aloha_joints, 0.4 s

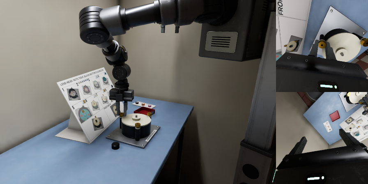R joints 147 -4 -133 104 -30 45 -159, 456 -21 488, 0 0 -100, 0 100 0, 110. L joints 76 50 -113 108 -59 -19 -87, 415 350 92, 0 0 -100, -78 -62 0, 24. Torso joints 926. Base. Camera -319 884 479, 72 -63 -29, -65 -76 2
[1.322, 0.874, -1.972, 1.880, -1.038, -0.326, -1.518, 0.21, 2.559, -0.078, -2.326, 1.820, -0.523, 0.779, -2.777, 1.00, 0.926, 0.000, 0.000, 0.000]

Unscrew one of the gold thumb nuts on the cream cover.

[1.255, 0.889, -1.863, 1.879, -1.106, -0.351, -0.541, 0.00, 2.561, -0.077, -2.325, 1.822, -0.523, 0.778, -2.775, 1.00, 0.926, 0.000, 0.000, 0.000]
